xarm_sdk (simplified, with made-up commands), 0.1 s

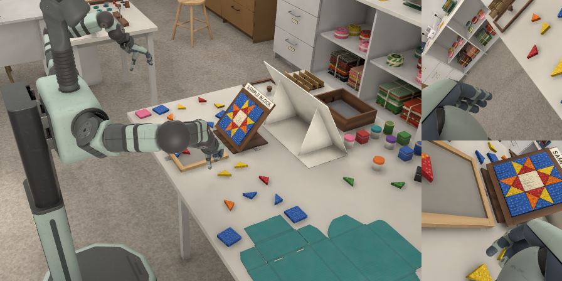R 469 -215 916, 1 1 -100, 81 58 1, 23, tips 12 15 104, 12 64 105, 5 37 63, -8 34 56. L 440 399 1051, -1 0 -100, -99 -17 1, 81, tips 13 10 103, 18 -89 104, 3 -89 105, -11 -90 102. Base. Camera -160 -1357 1929, 39 72 -57, 88 -48 0
right.set_servo_cartesian([468.7, -215.2, 916.3, 179.5, -0.1, 125.7])
right.set_gripper_position(238)
right.move_thumb(12.3, 15.1, 104.2)
right.move_index(12.4, 64.0, 105.0)
right.move_middle(5.4, 36.7, 62.6)
right.move_ring(-8.4, 33.9, 55.7)
left.set_servo_cartesian([440.4, 399.5, 1050.8, 179.5, 0.3, -80.2])
left.set_gripper_position(850)
left.move_thumb(12.6, 10.3, 103.3)
left.move_index(17.7, -89.0, 104.3)
left.move_middle(3.4, -89.5, 105.3)
left.move_ring(-10.6, -90.1, 102.1)
base.move(0.0, 0.0, 0.0)

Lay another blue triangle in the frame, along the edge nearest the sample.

right.set_servo_cartesian([486.8, -267.7, 916.6, 180.0, 0.1, 130.7])
right.set_gripper_position(241)
right.move_thumb(12.4, 14.8, 104.2)
right.move_index(12.4, 64.1, 105.0)
right.move_middle(4.7, 36.7, 62.9)
right.move_ring(-8.4, 33.9, 56.0)
left.set_servo_cartesian([440.6, 398.7, 1050.8, 179.5, 0.4, -80.2])
base.move(-0.1, 0.1, 0.0)
